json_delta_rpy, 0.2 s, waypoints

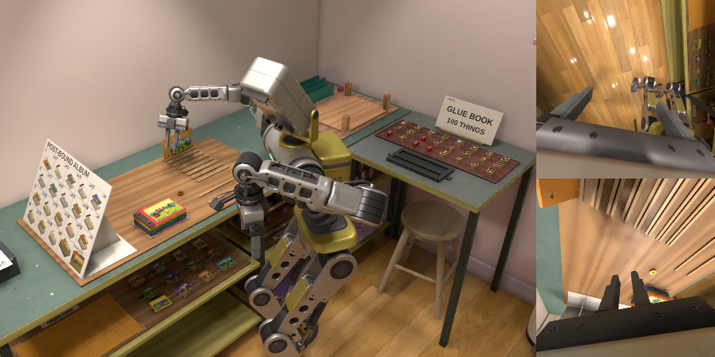R 403 -492 148, 24 28 -93, -92 38 -12, 20. L 271 378 329, 0 0 -100, 0 -100 0, 110. Base. Camera 483 1423 1185, -20 -82 -54, -97 25 -1

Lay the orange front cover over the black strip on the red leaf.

{"right": {"position": {"x": -19.5, "y": -48.1, "z": 6.5}, "rotation": {"roll": 3.4, "pitch": -0.4, "yaw": -7.4}}, "left": {"position": {"x": 0.1, "y": 0.0, "z": 0.0}}}
